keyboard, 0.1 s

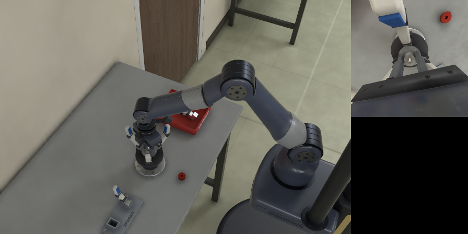R -103 1207 850, 0 100 1, 65 0 -76, 31. Camera 1315, 0 77 64, 100 0 0

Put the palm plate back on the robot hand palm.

> z5
